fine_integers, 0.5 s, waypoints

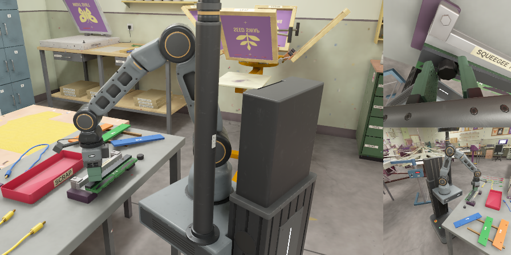R 317 251 72, 0 -1 -100, 85 -53 0, 33. Base. Camera -509 685 586, 64 -67 -37, -72 -69 1
31685,25141,7203,27459,15160,-84,3289,0,0,0

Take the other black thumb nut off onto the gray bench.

31663,25112,7205,27433,15191,-60,2589,0,0,3
